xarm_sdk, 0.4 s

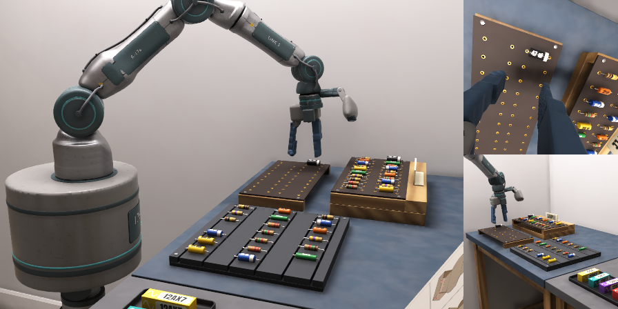R 685 121 65, 12 -5 -99, 91 -40 13, 61. Camera 392 -1283 394, 3 97 -23, 100 -3 -1
arm.set_servo_cartesian([684.6, 121.2, 65.4, 172.8, -0.2, 66.4])
arm.set_gripper_position(575)

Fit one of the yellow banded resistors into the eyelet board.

arm.set_servo_cartesian([631.9, 39.2, 76.2, 172.8, 0.1, 66.6])
